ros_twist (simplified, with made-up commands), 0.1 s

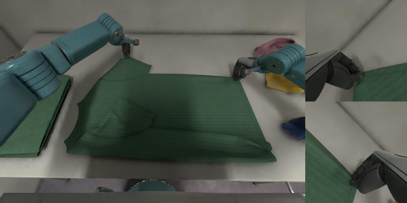R 593 -370 816, 0 0 -100, 100 -1 0, 0, tips 14 41 122, 16 56 125, 4 55 124. L 724 126 832, 0 0 -100, -100 2 0, 0, tips 14 -56 116, 21 -48 122, 4 -53 123. Base. Head 0 57. Camera 161 0 1292, 54 0 -84, 0 -100 0

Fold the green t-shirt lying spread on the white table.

right_twist: {linear: {x: 0.000, y: 0.000, z: 0.000}, angular: {x: 0.00, y: 0.00, z: 0.00}}
right_gripper: {position: 0.000}
right_thumb: {thumb_x: 0.000, thumb_y: 0.000, thumb_z: 0.000}
right_index: {index_x: 0.000, index_y: 0.000, index_z: 0.000}
right_middle: {middle_x: 0.000, middle_y: 0.000, middle_z: 0.000}
left_twist: {linear: {x: -0.008, y: -0.004, z: 0.005}, angular: {x: 0.00, y: 0.00, z: 0.00}}
left_gripper: {position: 0.018}
left_thumb: {thumb_x: -0.007, thumb_y: 0.019, thumb_z: -0.006}
left_index: {index_x: 0.008, index_y: -0.022, index_z: 0.003}
left_middle: {middle_x: 0.002, middle_y: -0.017, middle_z: -0.001}
cmd_vel: {linear: {x: 0.000, y: 0.000}, angular: {z: 0.00}}
head: {pan: 0.00, tilt: 0.00}
